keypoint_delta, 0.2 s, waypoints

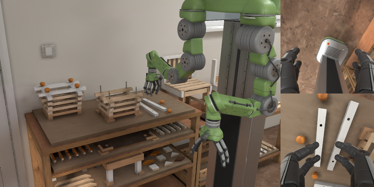R 86 639 1863, 0 100 -1, -70 -1 -71, 37, tips 18 -27 147, 18 27 146, -18 26 146, -18 -26 146. L 306 660 1074, 0 100 0, -77 0 64, 126, tips 18 74 147, 18 -74 147, -18 -74 147, -18 74 147. Base. Camera 770, 0 33 95, 100 -1 0

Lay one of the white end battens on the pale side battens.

R518521515501499495499500511i500500500m500500500r500500500
